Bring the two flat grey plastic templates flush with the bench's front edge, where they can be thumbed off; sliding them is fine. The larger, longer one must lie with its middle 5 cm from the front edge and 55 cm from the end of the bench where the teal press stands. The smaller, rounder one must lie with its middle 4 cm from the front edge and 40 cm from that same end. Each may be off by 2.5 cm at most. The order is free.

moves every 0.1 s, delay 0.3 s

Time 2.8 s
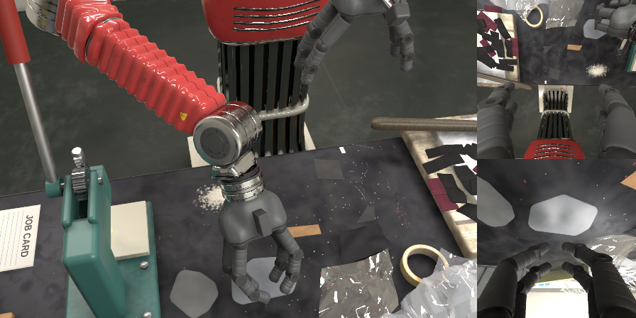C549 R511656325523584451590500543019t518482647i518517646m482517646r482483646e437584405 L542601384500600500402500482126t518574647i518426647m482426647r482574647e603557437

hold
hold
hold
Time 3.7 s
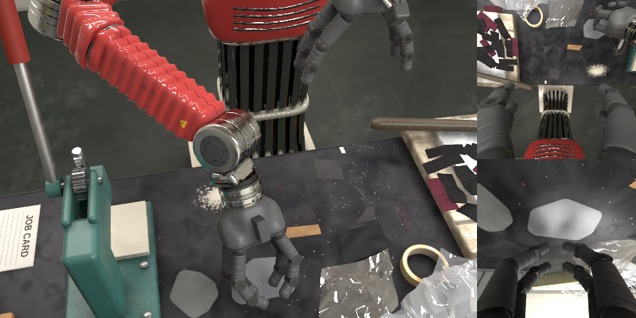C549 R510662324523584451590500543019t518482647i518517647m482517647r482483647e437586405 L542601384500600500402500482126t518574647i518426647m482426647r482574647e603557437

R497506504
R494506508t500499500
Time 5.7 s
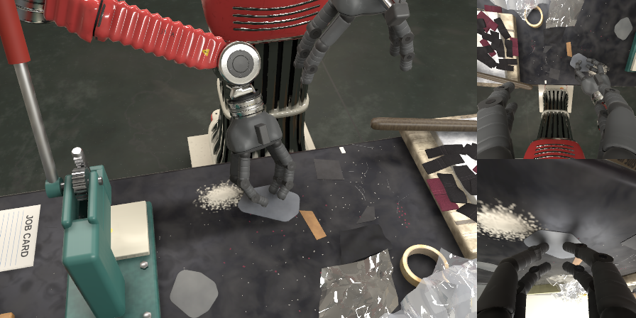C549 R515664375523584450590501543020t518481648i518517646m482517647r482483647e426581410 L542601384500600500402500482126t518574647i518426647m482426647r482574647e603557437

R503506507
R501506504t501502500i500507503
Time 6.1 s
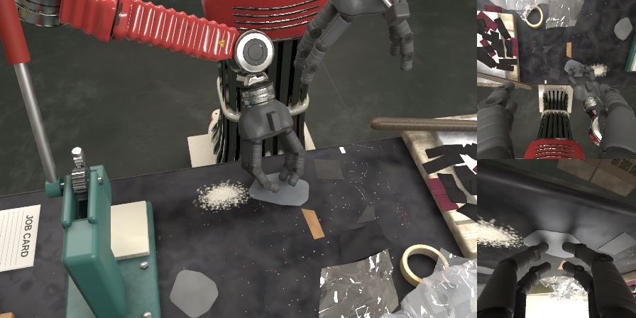C549 R518664380523584450590500543019t518481647i518517646m482517647r482483647e429582408 L542601384500600500402500482126t518574647i518426647m482426647r482574647e603557437

Rt501502500
R499506504
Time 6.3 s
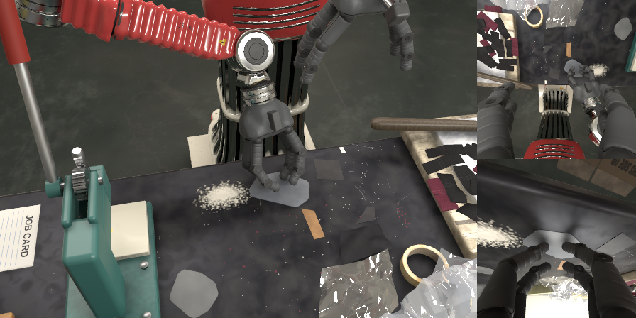C549 R518664380523584450590500543019t518482647i518517646m482517647r482483647e429582408 L542601384500600500402500482126t518574647i518426647m482426647r482574647e603557437

R498505508
R496504514i500508503
R494504521e498500501
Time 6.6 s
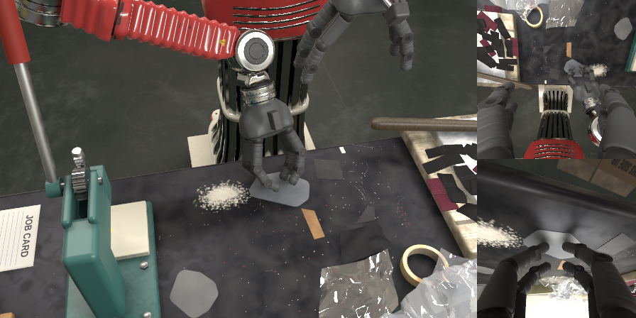C549 R518664380523584450590501543019t518482647i518517646m482517647r482483647e429582408 L542601384500600500402500482126t518574647i518426647m482426647r482574647e603557437

R494505523t500499500
R495505520i500507502
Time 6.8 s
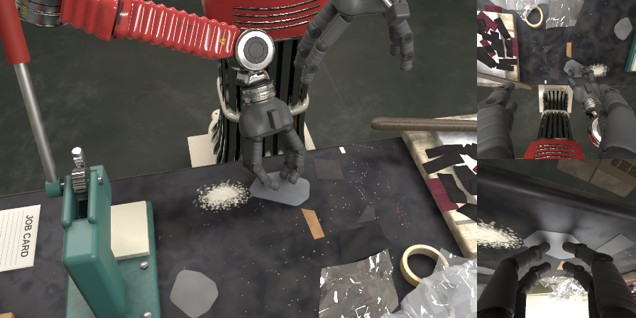C549 R518664382523584450590500543018t519484646i518518647m482517647r482483647e428582409 L542601384500600500402500482126t518574647i518426647m482426647r482574647e603557437

R496505513t499498500
hold
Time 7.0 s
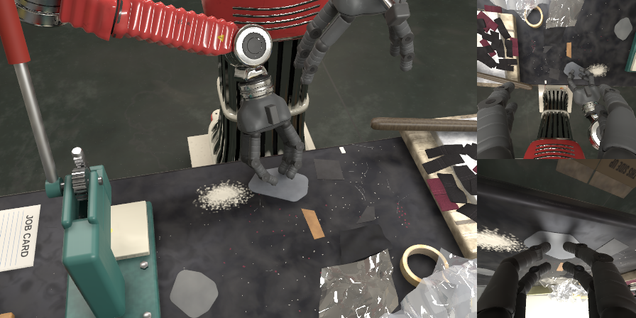C549 R517663386524584451590500543018t519484646i518519647m482517647r482483647e428581409 L542601384500600500402500482126t518574647i518426647m482426647r482574647e603556437

Ri500505502
hold
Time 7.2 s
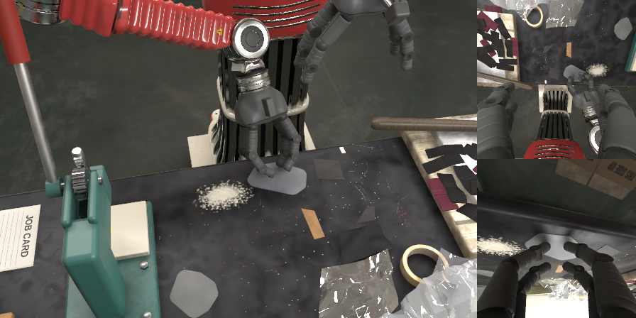C549 R516663390524584451590500543020t519483646i518519647m482517647r482483647e427581409 L542601384500600500402500482126t518574647i518426647m482426647r482574647e603557437

hold
R498505502500500501500i500504502
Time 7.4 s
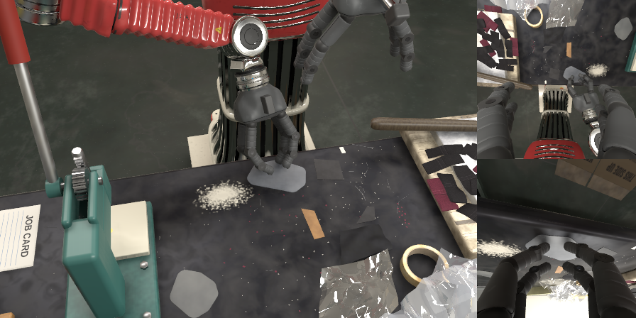C549 R516663390524584451590500543021t518482646i518520647m482517647r482483647e427581409 L542601384500600500402500482126t518574647i518426647m482426647r482574647e603557437

hold
Ri500503501
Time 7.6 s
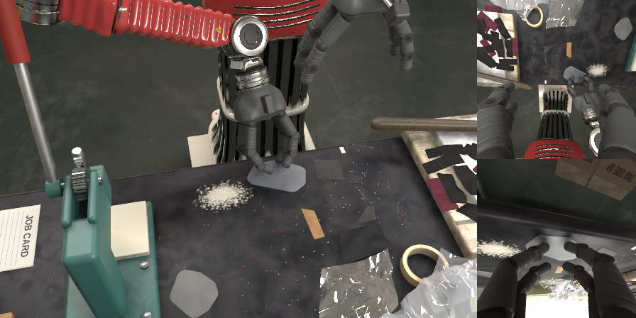C549 R516663390524584451590499543021t518482646i518520647m482517647r482483647e427581409 L542601384500600500402500482126t518574647i518426647m482426647r482574647e603557437

R499505501
hold
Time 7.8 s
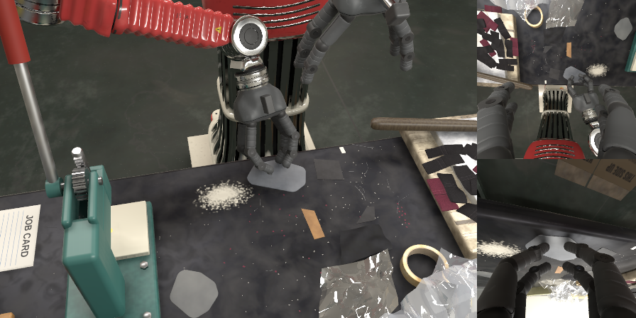C549 R516663391524583451590499543022t518482646i518520647m482517647r482483647e427581409 L542601384500600500402500482126t518574647i518426647m482426647r482574647e603557437

Ri500502501
Ri500502502
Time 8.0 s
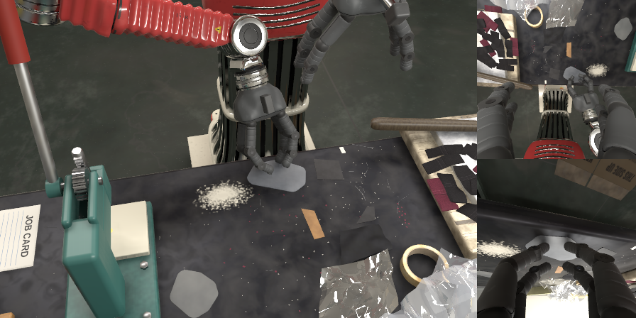C549 R516664391524583451590499543022t518482646i518520647m482517647r482483647e427582409 L542601384500600500402500482126t518574647i518426647m482426647r482574647e603557437

hold
Rt501500500i500501502
hold
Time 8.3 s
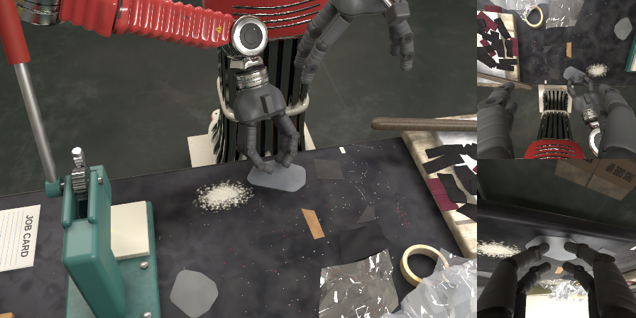C549 R516664391524584451590499543021t518482646i518519646m482517647r482483647e427582409 L542601384500600500402500482126t518574647i518426647m482426647r482574647e603557437

hold
Rt501500501
hold
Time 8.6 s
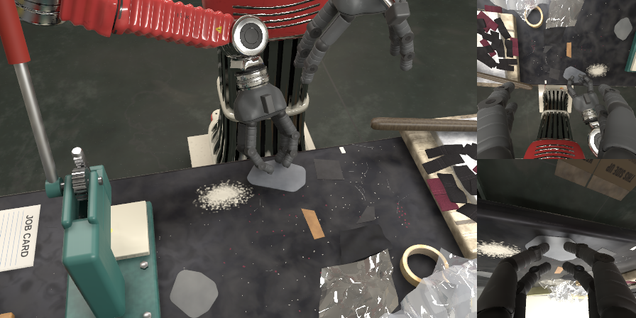C549 R516664391524584451590499543020t518482646i518519647m482517647r482483647e427581409 L542601384500600500402500482126t518574647i518426647m482426647r482574647e603557437

hold
hold
Rt500499500i500501501
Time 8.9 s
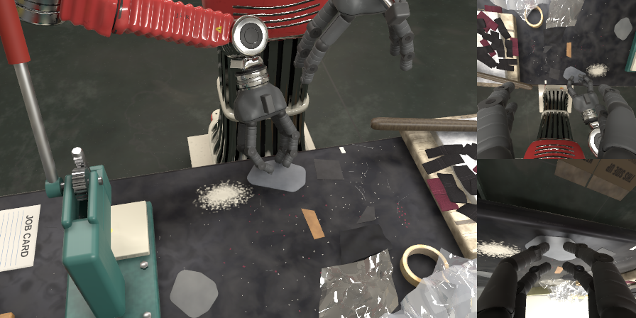C549 R516663391524584451590500543020t519483647i518519647m482517647r482483647e427581409 L542601384500600500402500482126t518574647i518426647m482426647r482574647e603557437

hold
hold
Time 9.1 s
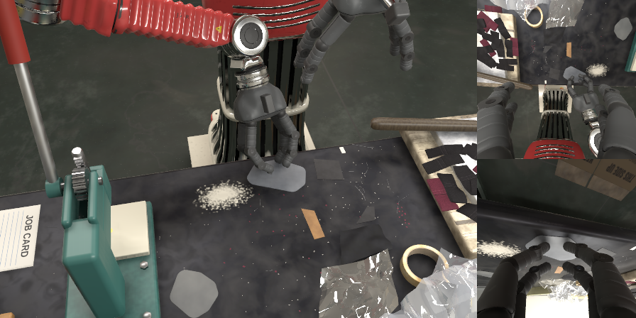C549 R516663391524584451590500543019t519483647i518518647m482517647r482483647e427581409 L542601384500600500402500482126t518574647i518426647m482426647r482574647e603557437

hold
hold
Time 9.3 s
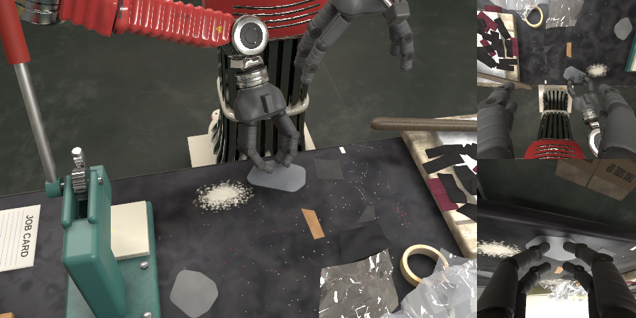C549 R516664391524584451590500543019t519482646i518518647m482517647r482483647e427581409 L542601384500600500402500482126t518574647i518426647m482426647r482574647e603557437

hold
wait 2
Rt500499501
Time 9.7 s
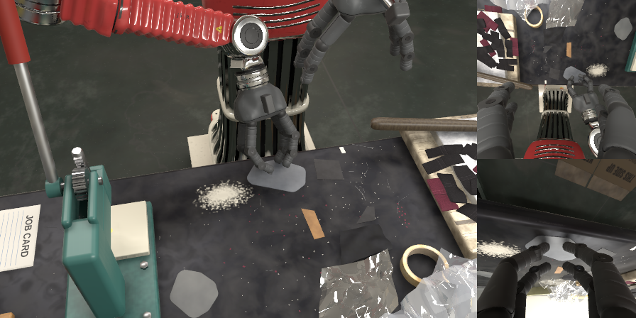C549 R516664391524584451590500543019t518482646i518517647m482517647r482483647e427581409 L542601384500600500402500482126t518574647i518426647m482426647r482574647e603557437

Ri500503501
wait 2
Rt501498501
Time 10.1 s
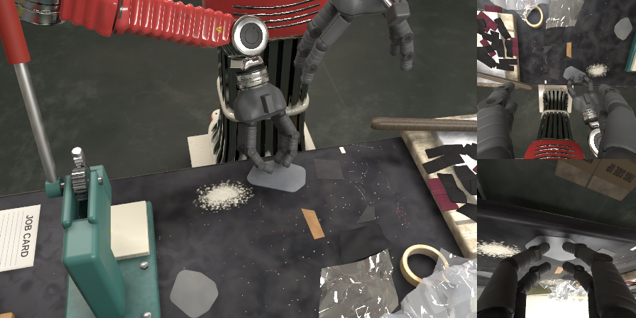C549 R516664391524584451590500543018t518483647i518517647m482517647r482483647e427581409 L542601384500600500402500482126t518574647i518426647m482426647r482574647e603557437

R499504500
Rt501497501
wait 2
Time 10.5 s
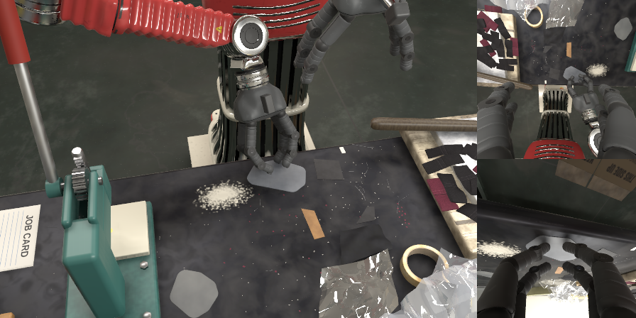C549 R516664391523584451590500543018t518483647i518518646m482517647r482483647e428581409 L542601384500600500402500482126t518574647i518426647m482426647r482574647e603557437

Ri500503502
hold
Rt501496501i500504502
R499503500 L501498499
R500498499 L502494498
R504491496500501500500 L504487497
R514482488500502500500t500498500 L506479496
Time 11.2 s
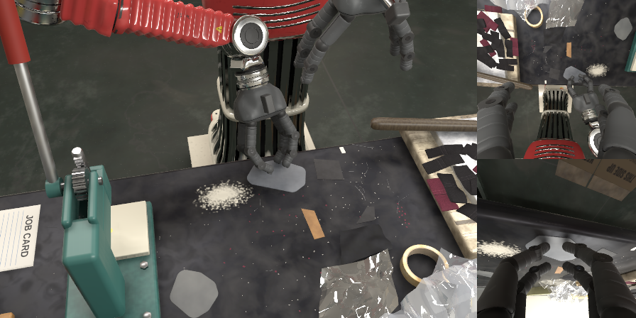C549 R516664391524584451590500543018t519483647i518517647m482517647r482483647e428581409 L542601384500600500402500482126t518574647i518426647m482426647r482574647e603557437

R524477480500504500500t499502499i500499499 L509473495
R533481472500506500500i500497498 L510470494
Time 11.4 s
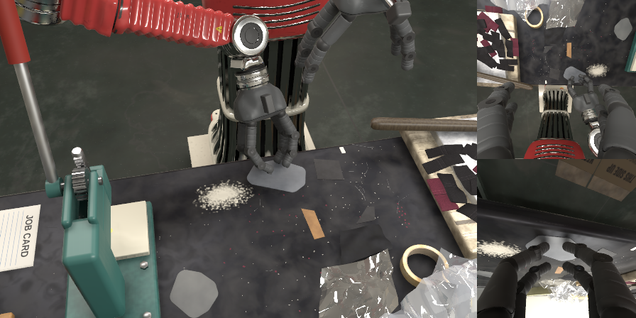C549 R516663390523584451590500543023t519480647i518519648m482517647r482483647e428580409 L542599383500600500402500482126t518574647i518426647m482426647r482574647e602556437

R538489467500508500500e542494490 L509472494
R540497466500508500500t500501500e548499490 L507478495
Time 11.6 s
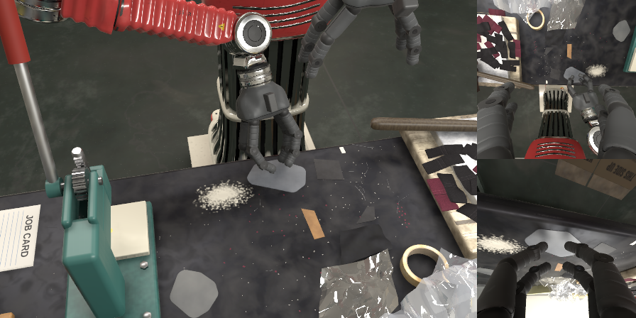C549 R520659387522584451591500541025t519479647i518521648m482517647r482483647e432578408 L544594383500600500402500482126t518574647i518426647m482426647r482574647e601554438

R540503466499507500500 L505485497
R533511472499505500500 L503492499
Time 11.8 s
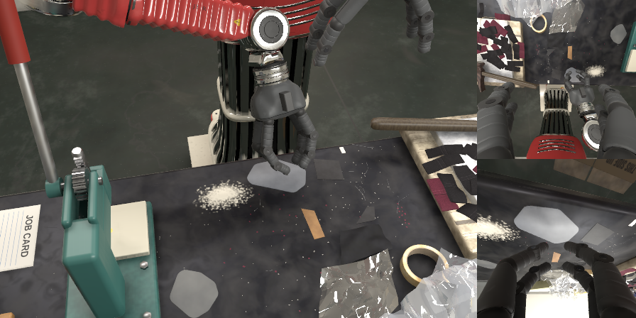C549 R527656381520584450593500537021t518481646i518519647m482517647r482483647e441577406 L546588381499600500402499482126t518574647i518426647m482426647r482574647e599553438

R525516478499504499500 L500497500
R514515487
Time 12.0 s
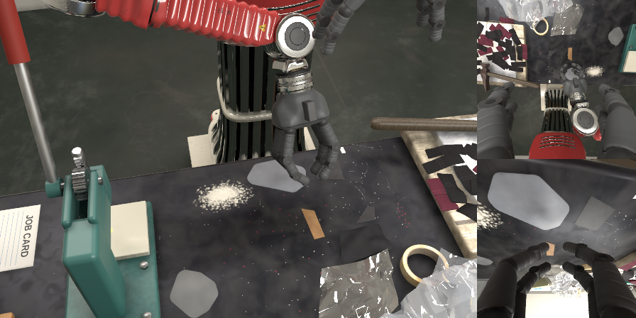C549 R535656374516584449595500531020t518482646i518518646m482517647r482483647e451577404 L547584380499600500402500482126t518574647i518426647m482426647r482574647e598552439

R506512494
R501508499500500500500
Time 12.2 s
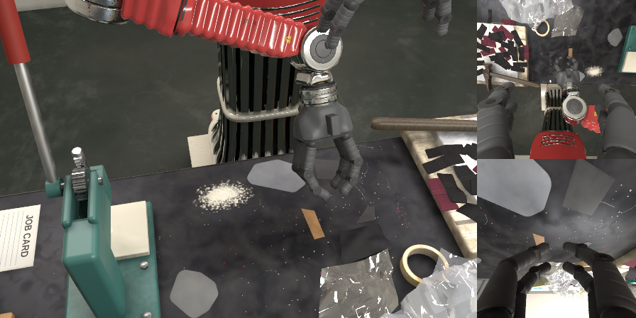C549 R542659368514584448596501527020t518482647i518518646m482517647r482483647e458581403 L548583380500600500402500482126t518574647i518426647m482426647r482574647e598552439

R499506501
R496503500
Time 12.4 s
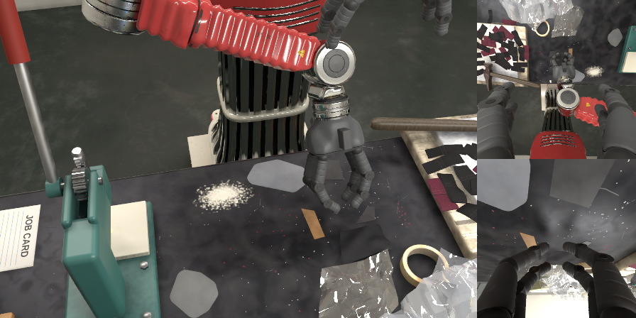C549 R544662365514584447596500526020t518482647i518518646m482517647r482483647e459583402 L548583380500600500402500482126t518574647i518426647m482426647r482574647e598551439

R491500500
R484500498
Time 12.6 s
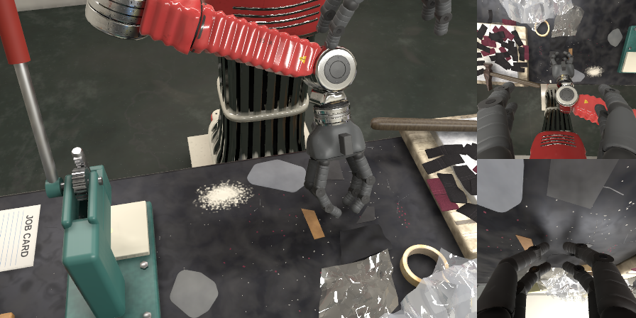C549 R544664365514584448596500526020t518482647i518518646m482517647r482483647e460584402 L548583380500600500402500482126t518574647i518426647m482426647r482574647e598551439

R480500497
R477500494e481497502
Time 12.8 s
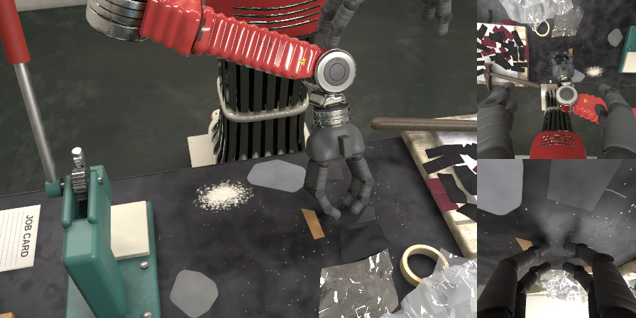C549 R543664365514584448596500526019t518482646i518518646m482517647r482483647e458584402 L548583380500600500402500482126t518574647i518426647m482426647r482574647e598551439

R477500492i500500501
R478500490
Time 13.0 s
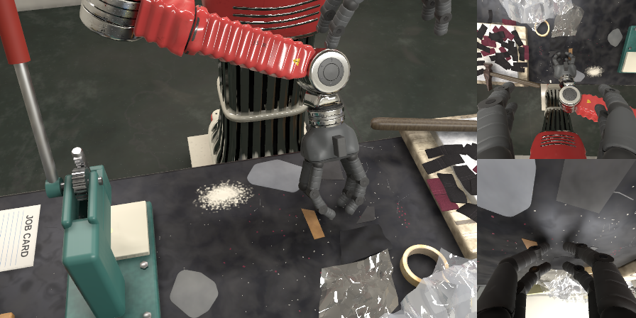C549 R540664365514584448597500526019t518483646i518518646m482517647r482483647e454584402 L548583380500600500402500482126t518574647i518426647m482426647r482574647e598552439

R478500489
R479500488
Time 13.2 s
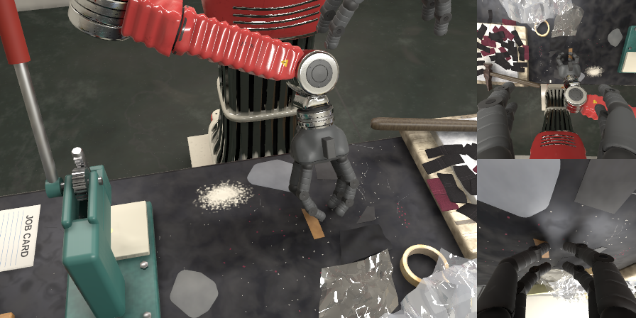C549 R535664363514584447597500526019t518483646i518518646m482517647r482483647e450583403 L548583380500600500402500482126t518574647i518426647m482426647r482574647e598552439

R482500488
R486500489i500498500
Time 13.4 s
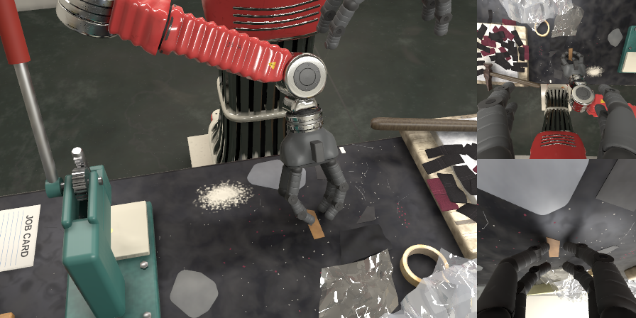C549 R531664361515584448596500526020t518482646i518519647m482517647r482483647e446583403 L548583380500600500402500482126t518574647i518426647m482426647r482574647e598552439

R491500492
R496500496
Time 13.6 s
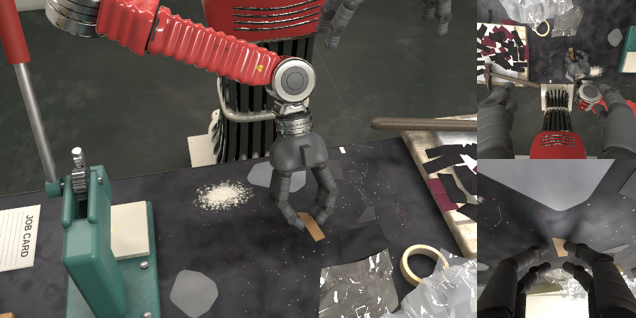C549 R527664359515584448596500526020t518482646i518519647m482517647r482483647e442583404 L547583380500600500402500482126t518574647i518426647m482426647r482574647e598552439

hold
hold
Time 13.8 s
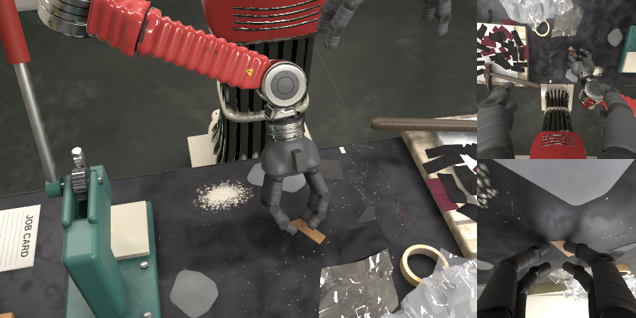C549 R524664357515584448596500526020t518482646i518518647m482517647r482483647e441584404 L547583380500600500402500482126t518574647i518426647m482426647r482574647e598552439

hold
hold
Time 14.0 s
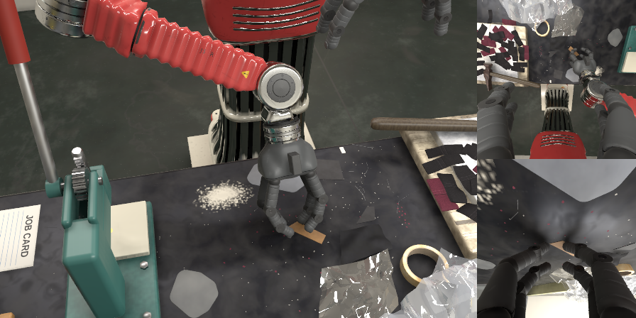C549 R523664356515584448596500526019t518482646i518518647m482517647r482483647e441584404 L548583380500600500402500482126t518574647i518426647m482426647r482574647e598552439

L500498500
hold
Ri500500499
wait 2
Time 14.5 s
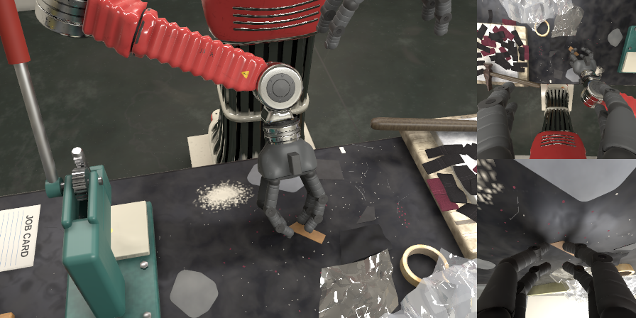C549 R523664356515584448596500526019t518482646i518518647m482517647r482483647e441584404 L548583380500600500402500482126t518574647i518426647m482426647r482574647e597552439

hold
R498500497
R496500494
R493500489i500500501e497499501
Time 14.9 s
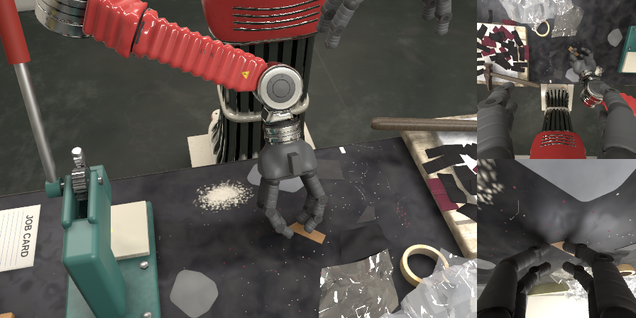C549 R523664356514584448596500526019t518482646i518517646m482517647r482483647e441584404 L548583380500600500402500482126t518574647i518426647m482426647r482574647e597552439

R491500485
R492500485i500501501
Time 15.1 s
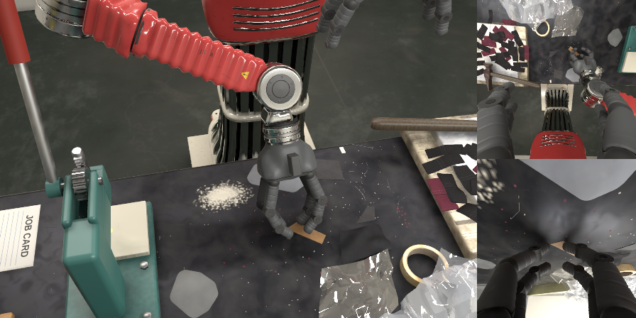C549 R523664355514584448596500526018t518483646i518517646m482517647r482483647e440584404 L548583380500600500402500482126t518574647i518426647m482426647r482574647e597552439

R495500490
hold
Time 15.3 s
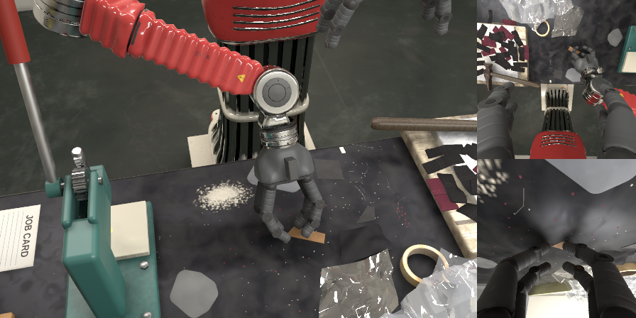C549 R521664352514584448596500526019t518482646i518518646m482517647r482483647e439583405 L548583380500600500402500482126t518574647i518426647m482426647r482574647e597551439

hold
hold
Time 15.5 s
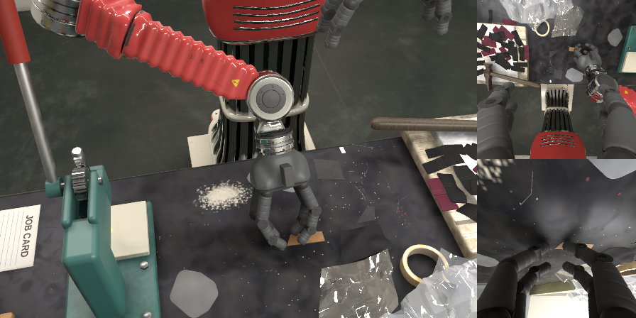C549 R520664350514584448597500526019t518482646i518518646m482517647r482483647e439584405 L547583380500600500402500482126t518574647i518426647m482426647r482574647e597551439

R500495499
R498488498
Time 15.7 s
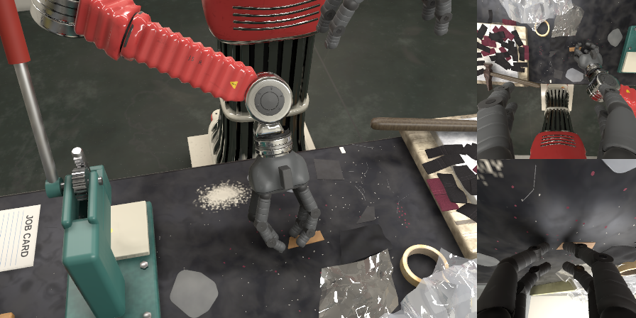C549 R520664350514584448597500526019t518482646i518518646m482517647r482483647e439584405 L548583380500600500402500482126t518574647i518426647m482426647r482574647e597551439

R492477493499502500500
R484470487500505500500
R474473479500507500500e487488506
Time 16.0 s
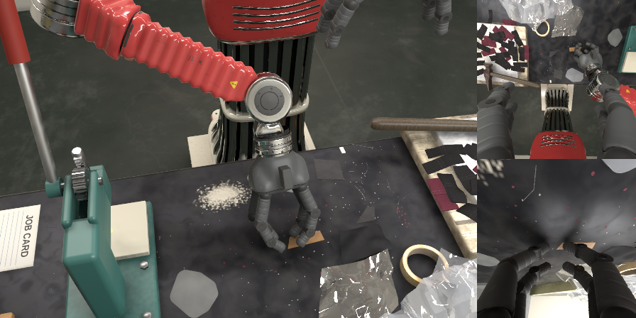C549 R519663349514584448596500526020t518482646i518518647m482517647r482483647e438583405 L548583380500600500402500482126t518574647i518426647m482426647r482574647e597551439

R467480472500509500500e486492507
R462488468500510500500e487498505
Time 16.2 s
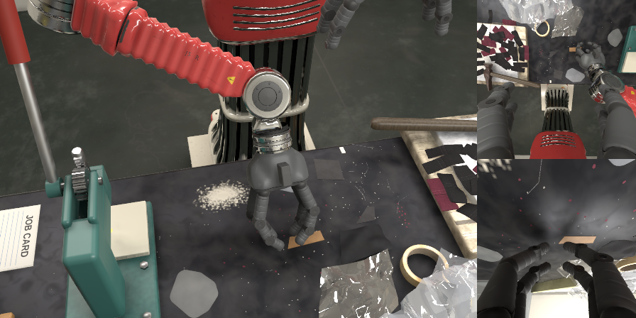C549 R517658347513584447597500524020t518482646i518518647m482517647r482483647e436580406 L548583380500600500402500482126t518574647i518426647m482426647r482574647e597551439

R462495468500510500500e490502503
R460499467500510500500
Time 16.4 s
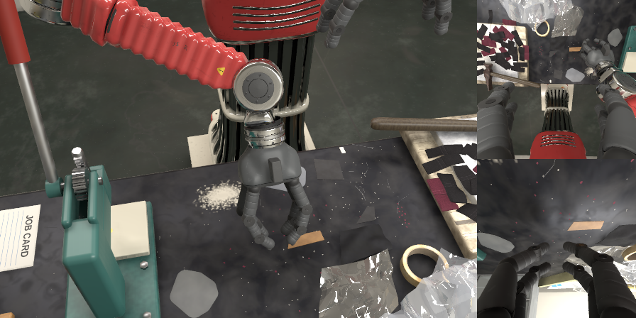C549 R511653342510584447598500519020t518482646i518518647m482517647r482483647e433578408 L548583380500600500402500482126t518574647i518426647m482426647r482574647e598551439

R461503468500510500500
R466508472500510500500
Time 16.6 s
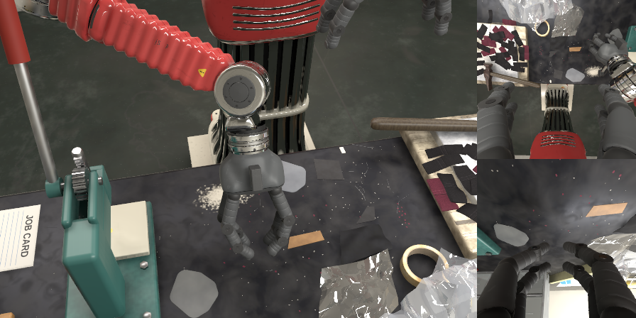C549 R503651336507584446599500512020t518482646i518518647m482517647r482483647e431579408 L548583380500600500402500482126t518574647i518426647m482426647r482574647e597552439

R472509476499509501500
R481506484499507501500
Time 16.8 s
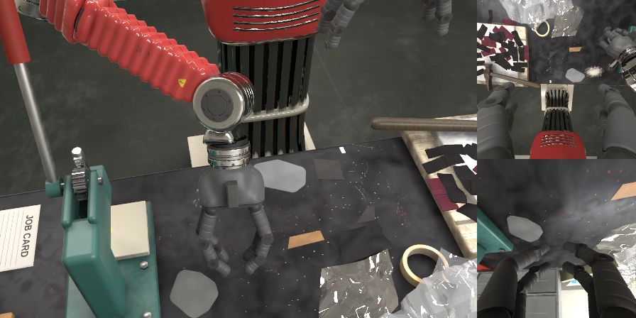C549 R494651329503584446600500505020t518482646i518518647m482517647r482483647e429581408 L548583380500600500402500482126t518574647i518426647m482426647r482574647e597551439

R489503491499504500500
R495501497500502500500
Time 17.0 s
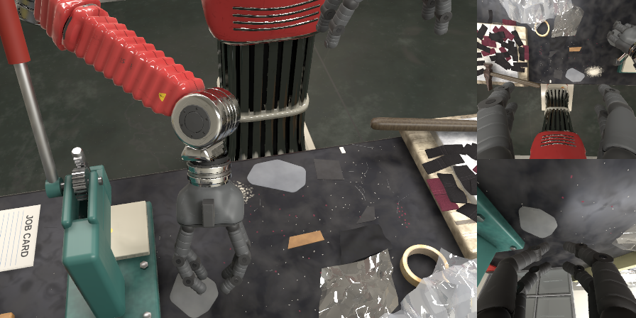C549 R487654323499584446600500497020t518482646i518518647m482517647r482483647e429583408 L547583380500600500402500482126t518574647i518426647m482426647r482574647e597552439

hold
hold
